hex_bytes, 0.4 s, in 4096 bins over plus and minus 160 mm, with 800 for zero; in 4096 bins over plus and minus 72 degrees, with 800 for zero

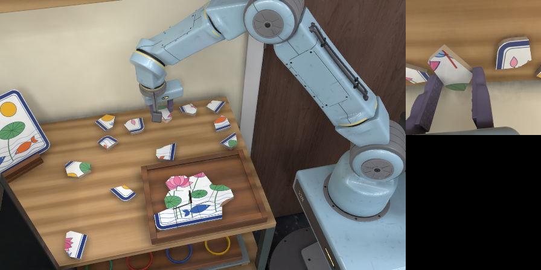R -137 733 784, -5 99 10, -92 0 -38, 38. Base. Camera 1648, 0 73 69, 100 1 0

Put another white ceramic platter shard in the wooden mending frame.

A7770979B7828013BD89F800800800
